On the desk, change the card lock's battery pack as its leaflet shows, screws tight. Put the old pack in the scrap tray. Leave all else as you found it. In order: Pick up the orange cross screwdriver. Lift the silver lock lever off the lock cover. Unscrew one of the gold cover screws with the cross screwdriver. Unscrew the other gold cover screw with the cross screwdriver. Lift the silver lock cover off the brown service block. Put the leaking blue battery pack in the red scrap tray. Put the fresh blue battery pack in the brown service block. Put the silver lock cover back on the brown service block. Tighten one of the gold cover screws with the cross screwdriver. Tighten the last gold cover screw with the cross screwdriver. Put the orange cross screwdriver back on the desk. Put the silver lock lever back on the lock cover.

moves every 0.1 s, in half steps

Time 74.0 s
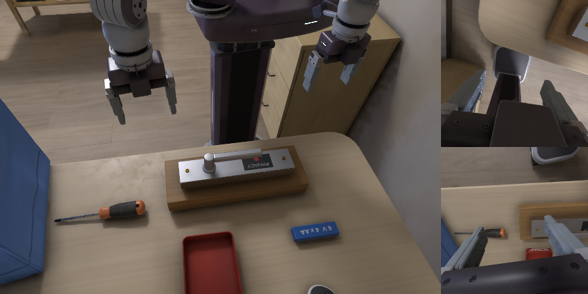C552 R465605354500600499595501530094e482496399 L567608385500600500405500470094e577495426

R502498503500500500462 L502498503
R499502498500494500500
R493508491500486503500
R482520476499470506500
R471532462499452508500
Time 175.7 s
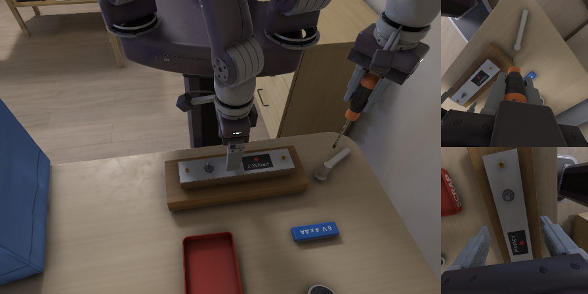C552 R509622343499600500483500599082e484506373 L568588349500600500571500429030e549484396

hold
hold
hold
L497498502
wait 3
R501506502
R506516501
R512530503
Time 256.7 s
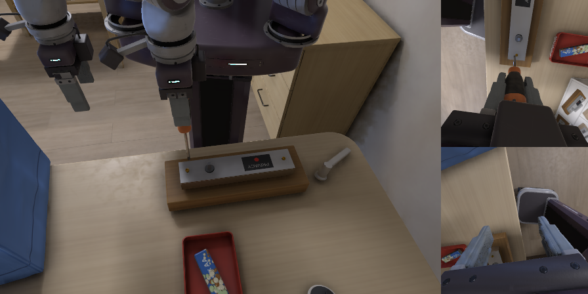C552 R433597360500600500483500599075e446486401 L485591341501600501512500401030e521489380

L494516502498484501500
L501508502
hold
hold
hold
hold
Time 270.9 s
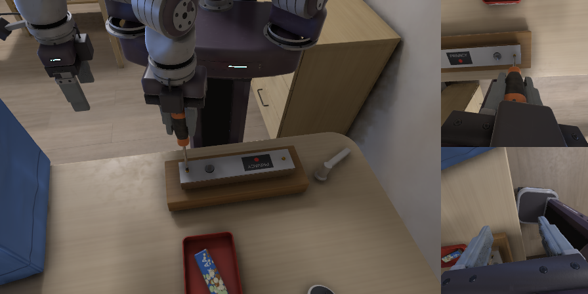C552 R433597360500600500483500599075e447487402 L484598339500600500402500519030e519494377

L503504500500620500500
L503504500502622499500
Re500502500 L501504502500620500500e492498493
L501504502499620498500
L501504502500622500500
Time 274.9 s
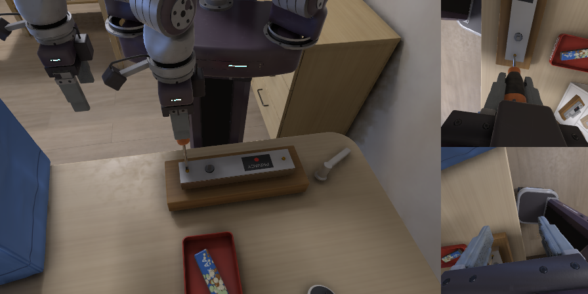C552 R433597360500600500483500599075e447487402 L484598339501600500515500401030e518494377

hold
hold
hold
L504498502
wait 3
L501500502
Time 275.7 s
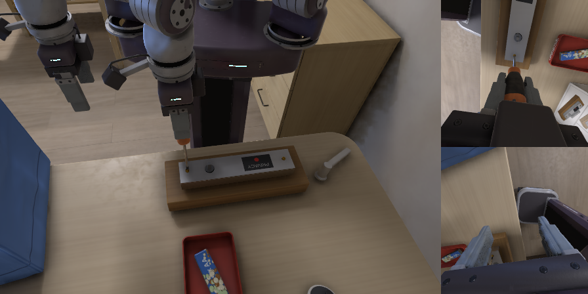C552 R433597360500600500483500599075e447487402 L485598339501600500515500401030e518494377

L501504502
L501506502
L502506503
L505506504500498500500
hold
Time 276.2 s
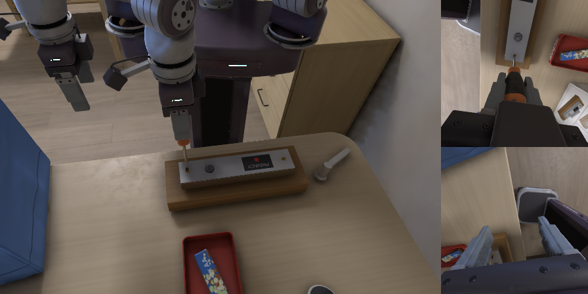C552 R433597360500600500483500599075e447487402 L485598339500600499516499401030e518494377

hold
hold
L501506502502550499500
L501506502502600499500
L504504502502618499500
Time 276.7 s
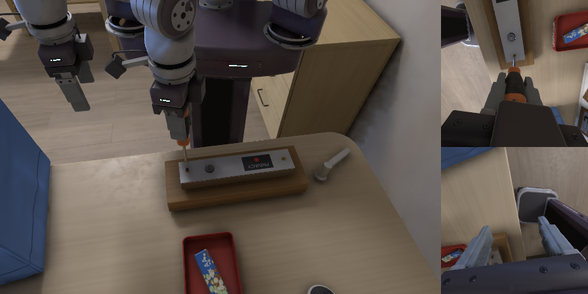C552 R433597360500600500483500599075e447487402 L484599339500600499470499405030e518494377

L504504502502620499500
L504504502502620499500
L504504502502622499500
L504504502502622499500
L503504500502620499500
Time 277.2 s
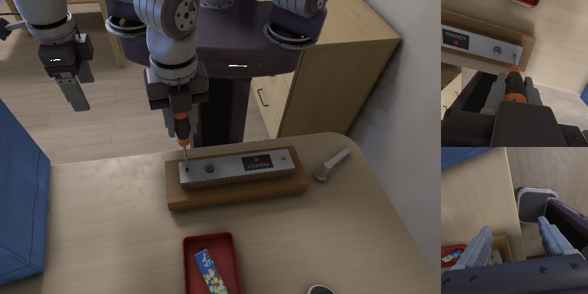C552 R433597360500600500483500599075e447487402 L485599339499600499401499486030e519494377

L501504502500620497500
L501504502500620497500
L504504502502620499500
L504504502502620499500
L504504502500620500500
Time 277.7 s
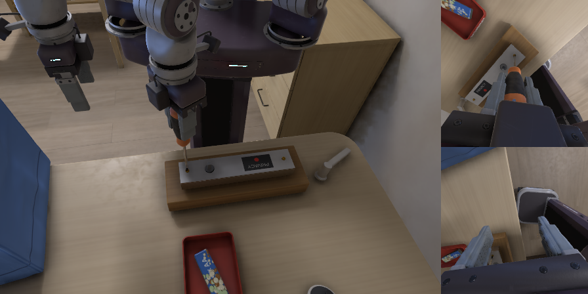C552 R433597360500600500483500599075e447487402 L484599339499600500443500582030e519494376

L503504500500622500500
L501504502499622498500
L501504502499620498500
L503504500500620500500
L503504500500620500500
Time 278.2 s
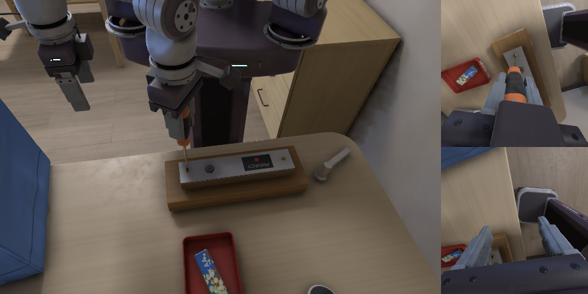C552 R433597360500600500483500599075e447487402 L485599339499600500549500587030e519494376

L503504500500620500500
L501504502500620500500
L501504502500620500500
L501504502500612500500
L501498502500566500500
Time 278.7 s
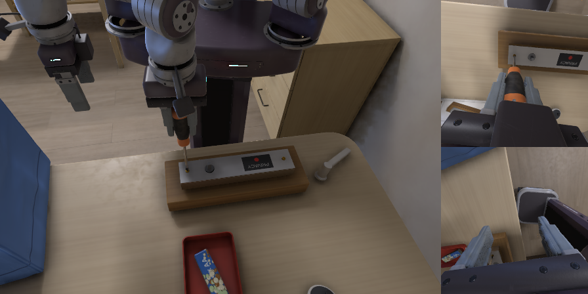C552 R433597360500600500483500599075e447487402 L485599339500600500600500501030e518494376

L501492502500508500500
L500490500500448500500
L500492500500404500500
L501496502500386500500
L501498502500384500500
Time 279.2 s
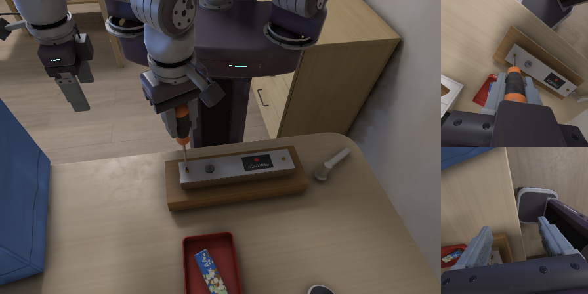C552 R433597360500600500483500599075e447487402 L484598339500600501577500564030e519494377

L503498500500382500500
L503498500500382500500
L501498502500384500500
L501498502499382498500
L501498502499382498500
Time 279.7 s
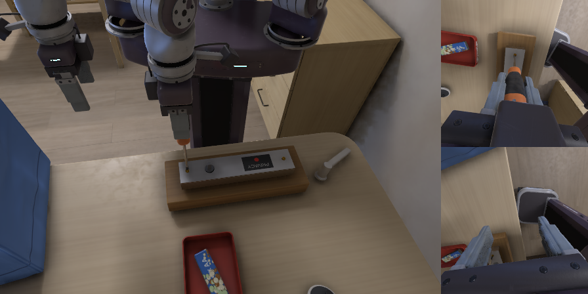C552 R433597360500600500483500599075e447487402 L484597339500600500478500598030e519494377

L501500502500382500500
L501500502498382501500
L501498502498382501500
L501498502500382500500
L501498502500382500500
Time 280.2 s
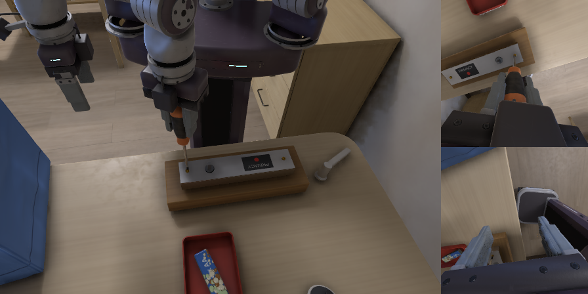C552 R433597360500600500483500599075e447487402 L484598339500600500403500525030e519494377

L501498502498380501500
L501498502498382501500
L502498503500382500500
L504498502500382500500
L503500500498382501500
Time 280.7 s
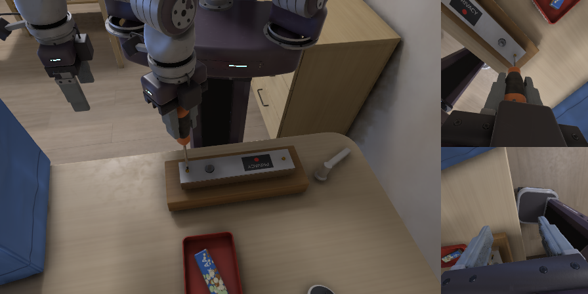C552 R433597360500600500483500599075e447487402 L485598339500600500435500424030e519494377

L501500502498382501500
L501498502500382500500
L501498502500390500500
L501498502499430498500
L501498502499474498500
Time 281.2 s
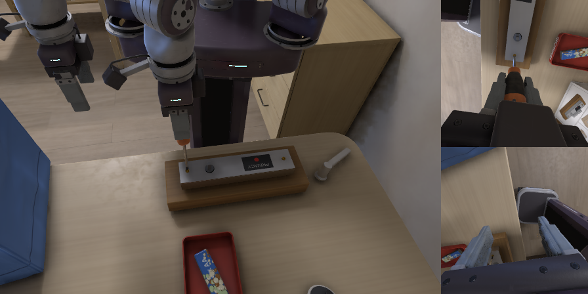C552 R433597360500600500483500599075e447487402 L484598339501600500515500401030e519494377

hold
hold
L501500502
L501504502
L502508503
L502508503
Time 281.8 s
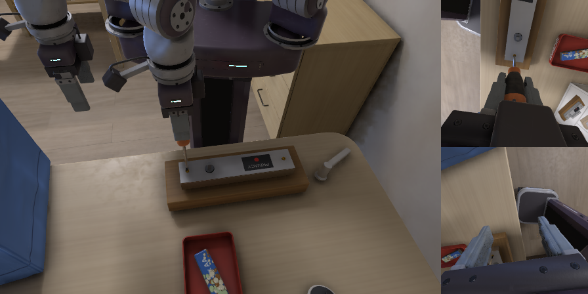C552 R433597360500600500483500599075e447487402 L484598339501600500515500401030e518494376

hold
hold
hold
L504506502501548502500
L504506502501598502500
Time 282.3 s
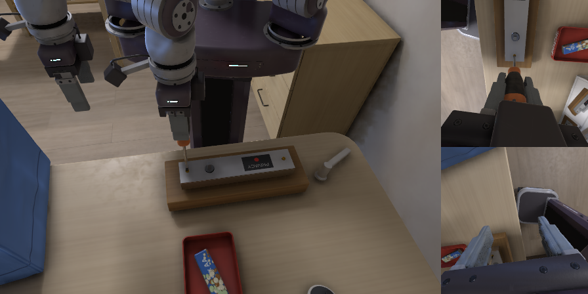C552 R433597360500600500483500599075e447487402 L485599339500600500491500400030e518494377

L502506503502618499500
L502506503502620499500
L502506503502620499500
L504506502502622499500
L504506502502622499500
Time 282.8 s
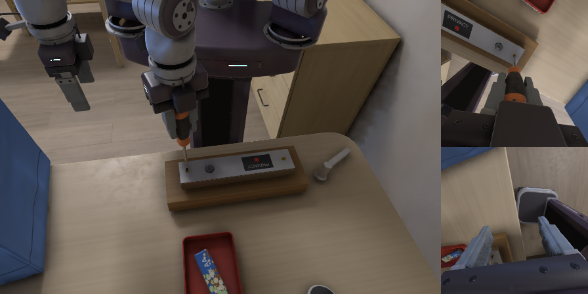C552 R433597360500600500483500599075e447487402 L484599339500600499407499464030e518494377

L504506502502620499500
L501506502502620499500
L501506502502622499500
L504506502500622500500
L504506502500620500500
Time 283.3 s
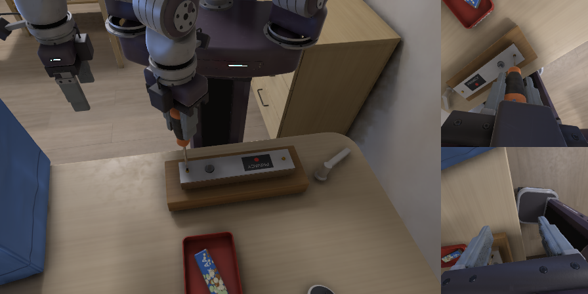C552 R433597360500600500483500599075e447487402 L484599339499600500427500568030e519494377

L501506502500620500500
L501506502500620500500
L501506502500620500500
L501506502500620500500
L501506502500622500500
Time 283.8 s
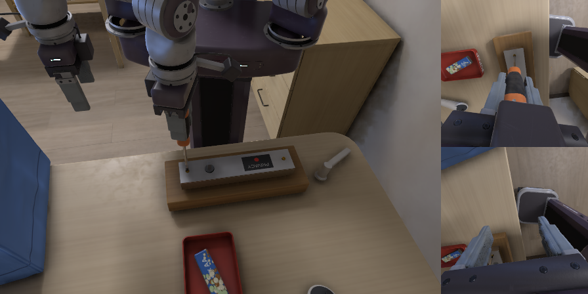C552 R433597360500600500483500599075e447487402 L484599339500600500529500596030e518495376

L501506502500622500500
L503506500500622500500
L503506500500620500500
L501506502500620500500
L501504502500612500500
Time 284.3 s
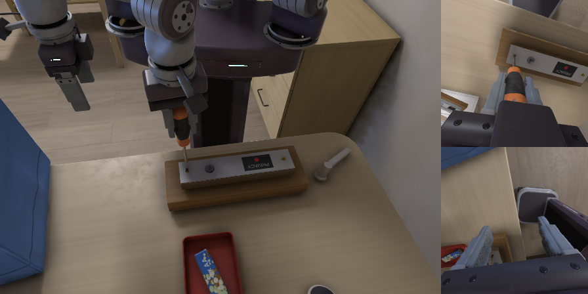C552 R433597360500600500483500599075e447487402 L484599339500600500599500516030e518495376

L501498502500566500500
L501492502501508502500
L500490500500448500500
L500492500500404500500
L501496502500386500500
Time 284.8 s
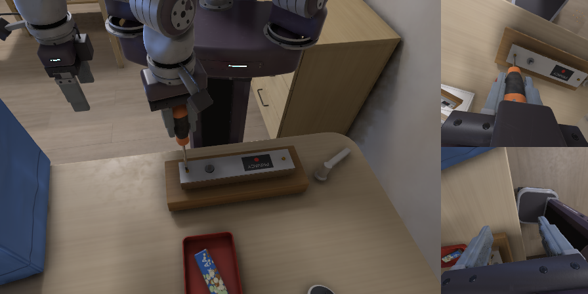C552 R433597360500600500483500599075e447487402 L484598339500600501589500545030e519494377

L502498503500384500500
L504498502500382500500
L503498500499382498500
L501498502499382498500
L501498502498382501500
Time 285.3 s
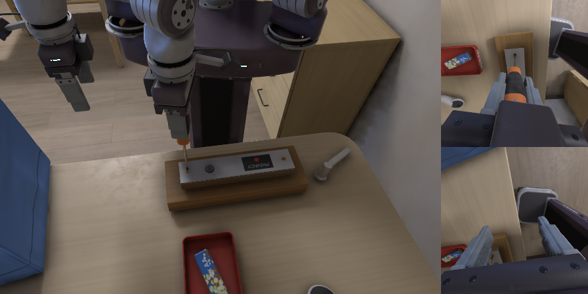C552 R433597360500600500483500599075e447487402 L484598339500600500500500600030e519494377

L501500502498382501500
L501500502500382500500
L501498502500382500500
L501498502500382500500
L501498502500382500500
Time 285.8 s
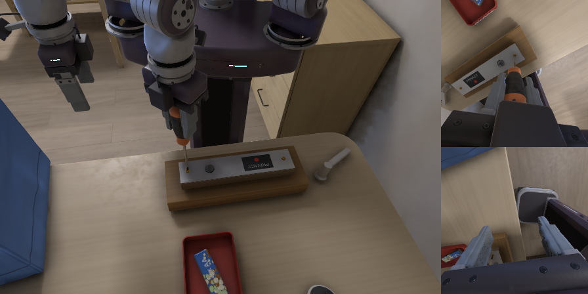C552 R433597360500600500483500599075e447487402 L484598339500600500411500545030e519494377

L501498502498382501500
L501498502498382501500
L501500502500382500500
L503498500500382500500
L503498500498380501500
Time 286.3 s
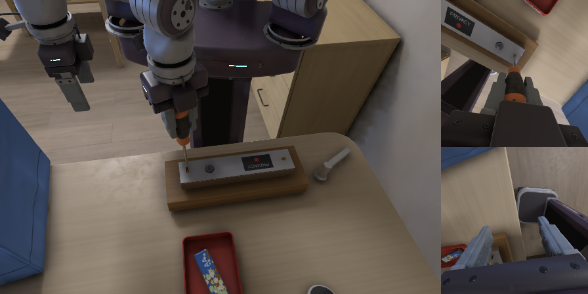C552 R433597360500600500483500599075e447487402 L484598339500600500420500440030e519494377

L502498503498380501500
L502498503500382500500
L501498502500382500500
L501500502499390498500
L501500502499432498500
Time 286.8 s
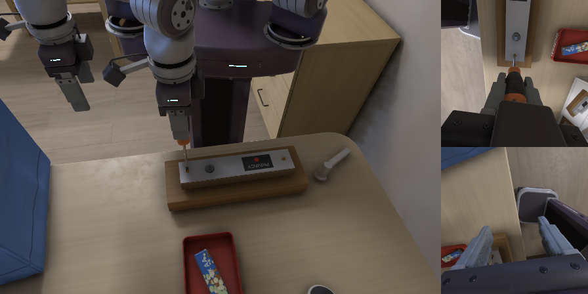C552 R433597360500600500483500599075e447487402 L484598339501600500511500401030e519494377

L501498502498476501500
hold
L501498502500498500500
hold
hold
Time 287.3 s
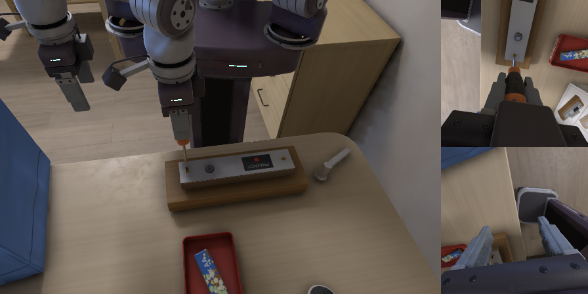C552 R433597360500600500483500599075e447487402 L484598339500600500516500401030e519494377

L503500500
L504504502
L502506503
L502508503
hold
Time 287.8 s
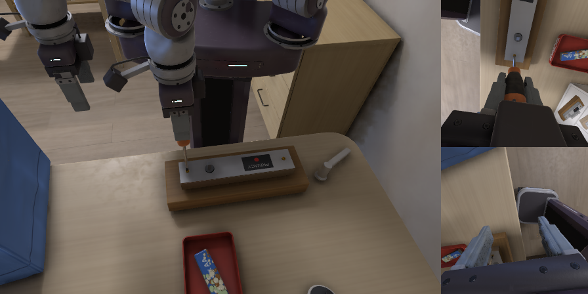C552 R433597360500600500483500599075e447487402 L484599339500600500516500401030e518495377

hold
hold
hold
L504506502502548499500
L504506502502598499500
L504504502502616499500
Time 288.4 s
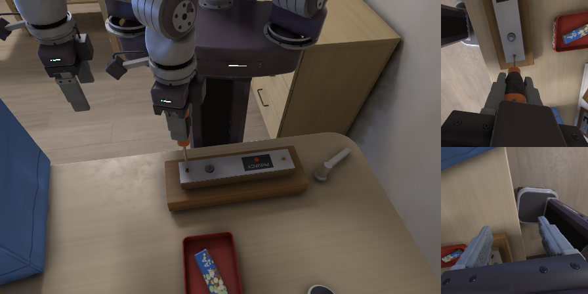C552 R433597360500600500483500599075e447487402 L485599339500600499471499404030e518495377

L504504502502618499500
L504504502502618499500
L504504502502618499500
L504504502502618499500
L502504503500618497500
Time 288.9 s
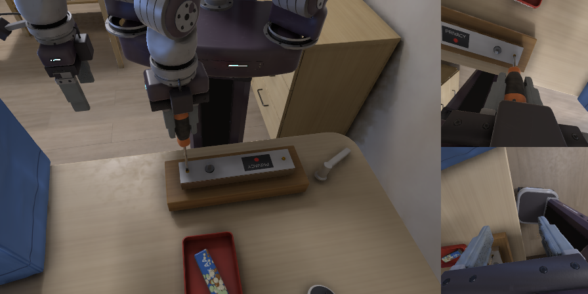C552 R433597360500600500483500599075e447487402 L485599339499600499402499482030e519494377

L501504502500618497500
L503504500502618499500
L504504502502618499500
L504504502500620500500
L504504502499620498500
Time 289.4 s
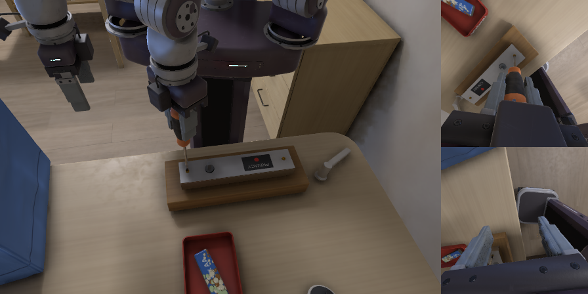C552 R433597360500600500483500599075e447487402 L485599339499600500438499578030e519494377

L503504500499616498500
L503504500500590497500
L503504500500560497500
L503504500500546500500
L503504500500544500500
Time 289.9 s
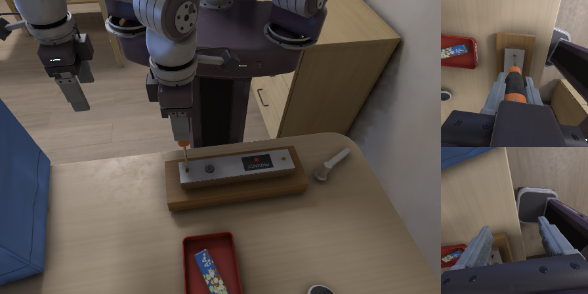C552 R433597360500600500483500599075e447487402 L485599339499600500497500600030e519495376

L501498502500486500500
hold
hold
hold
hold
L501494502
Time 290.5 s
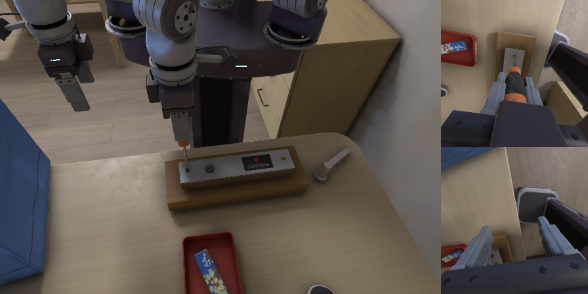C552 R433597360500600500483500599075e447487402 L485599339499600500487500599030e519495376

L501488502
hold
hold
hold
R513498497499502496481 L503490500
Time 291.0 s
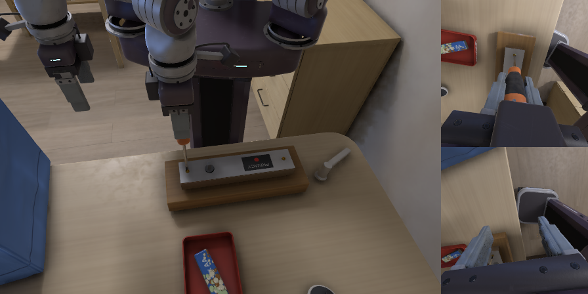C552 R433597360500600500483500599075e447487402 L485598339499600500487500599030e519494377

R527496492498502491500 L503482500500498500500
R546492484499504486500e499490486 L503472500500492503500e504498505
R566488477498508478500 L506466501501484507500
R582486469496510472500 L514470502502466516500
R594486465496512465500 L522480503506448524500
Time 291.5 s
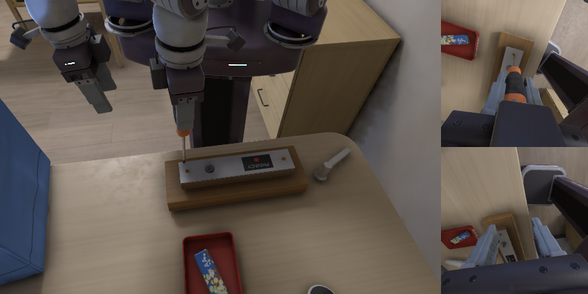C552 R449595353518598498490504599056e448486400 L486591339491600501469496595030e524491380

R599484464495512464500 L528492504510430533500
R600482463495512464500 L532502503515418539500
R600480463495512464500 L533510500523416540500
R597480462495512464500 L530512500529418541500
R585482467497510467500 L525514496532426538500
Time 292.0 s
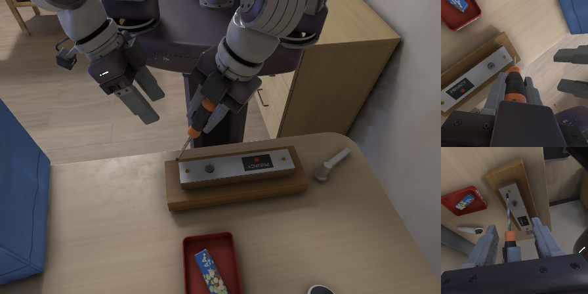C552 R475591343546588491503509600056e449488395 L494592339455589500421460546030e535490383

R574484471497510470500 L520516497531434534500
R552488480496508478500 L513512497522452526500
R531490488497504487500 L509506498515470516500
R515494496498502491500 L503502500508486507500
R504496499 L501500502501496502500
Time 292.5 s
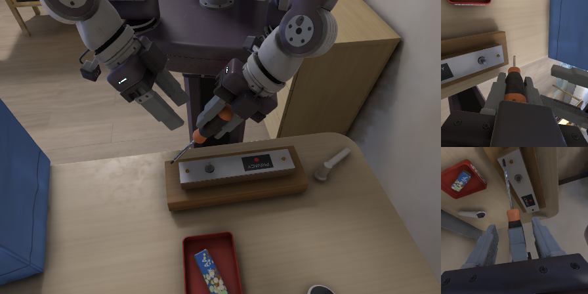C552 R485589339558581488508509599056e451490392 L497595337441580497420441512030e539493379

R500498500
L500498503
hold
hold
L498498501
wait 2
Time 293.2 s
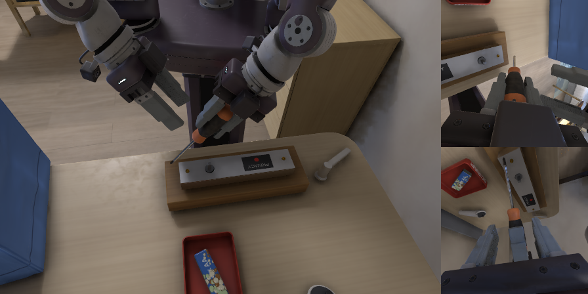C552 R485589339558580487508510599056e451490391 L496595337441580497420441513030e539493379

L500498503
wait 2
R504506502
R507514499
R513524497e506508472
R519532495e510514464
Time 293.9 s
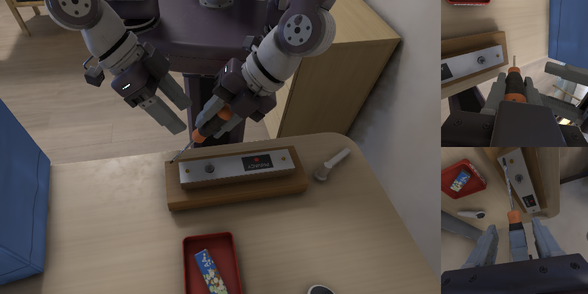C552 R487592338558580488508509599056e451491388 L496595337441580497420441513030e539493379

R524536494e511520466
R524536494e512522470 L501498502501500502500
R523530497
R520526500 L500498503
R514518499
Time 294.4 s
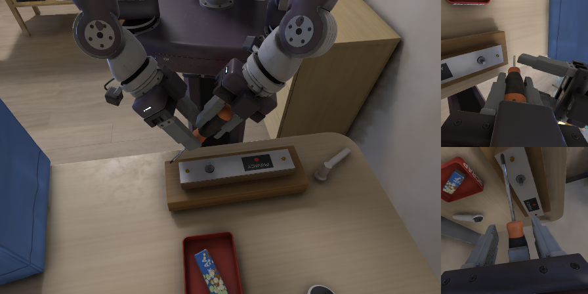C552 R493601337558580488508509599056e454496381 L496595337440580497420441512030e539493379

R508510501
hold
R501500502
hold
R500500503500500500460
R500498503500500500460
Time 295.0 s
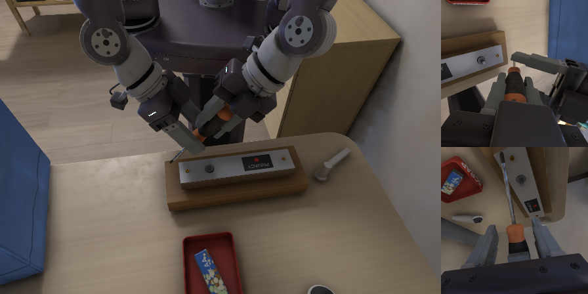C552 R494603336558580487508509599050e455498380 L496595337440580497420441512030e539493379

R500498503500500500460
R500498500499500498473
hold
hold
R498498501500500500500
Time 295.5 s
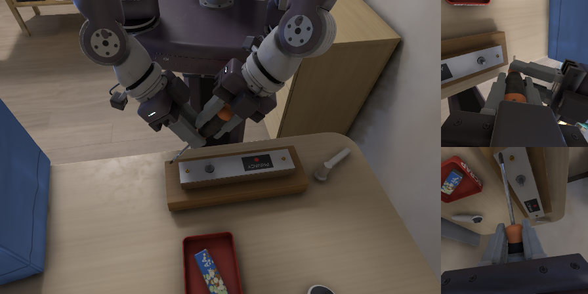C552 R494603336558580488508509599026e455498380 L496595337440580497420441512030e539493379

hold
hold
L500498503500500500524
hold
hold
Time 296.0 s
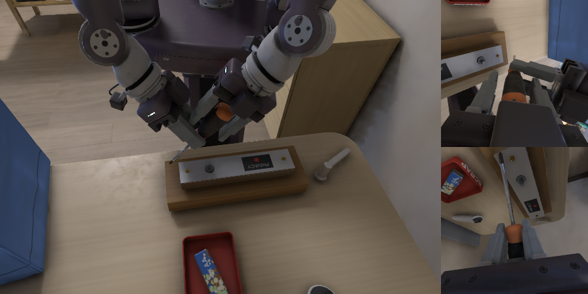C552 R494603336558580488508509599026e455498379 L496595337440580497420441512054e539493379

L501500502
L501498502
L507490502
L515480503
L525464503
L534452504
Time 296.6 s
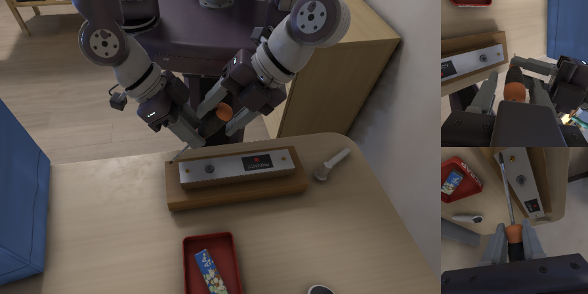C552 R494603336559580488508509599026e455498379 L500589337440580497420441512054e541491382

L538446503
L536448505
R492506499499498506500 L528458504
R475514494500498513500 L518474504
R455528487502496522500 L508488501
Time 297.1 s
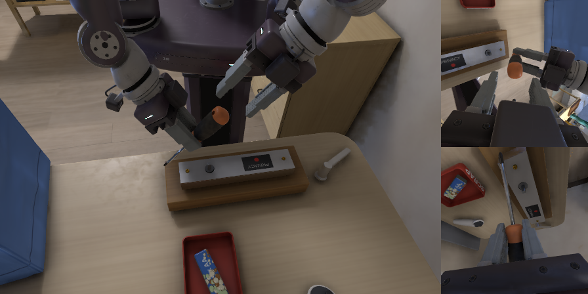C552 R490605335554584489506510599026e455498378 L508579338440580497420441512054e544487391

R437542481503494530500
R420552476502492539500
R411558473500492543500
R408560473500492546500
R406558474501490547500
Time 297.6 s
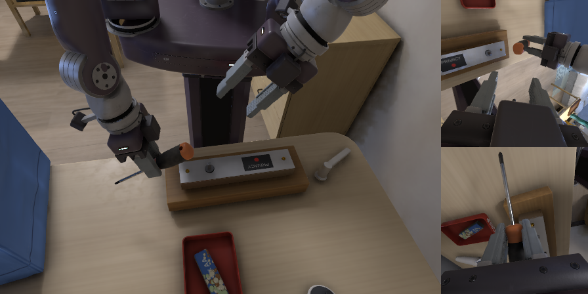C552 R468620329521598494495507600026e454502366 L508579338440580497420441512054e544487391

R405556472501490547500
R407556471501492547500
R411556470500492546500
R415558472499492541500
R428560480499492534500
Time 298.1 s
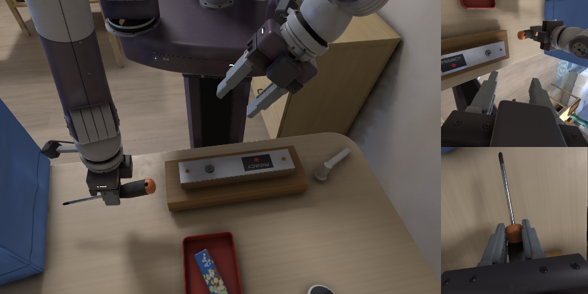C552 R444636321484599497486501599026e453514352 L508579338440580497420441512054e544487391

R445560484498494524500 Le499478483
R464556490498498514500
R479552496
R487540500
R493526501
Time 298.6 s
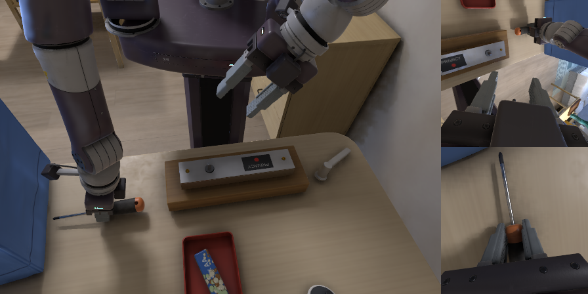C552 R437650319476597497484499599026e452529346 L508579338440580497420441512054e544487391

R497514502
R498508501
hold
hold
Le499478483
Le499478483
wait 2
Le499478483
R501498504 Le499478483
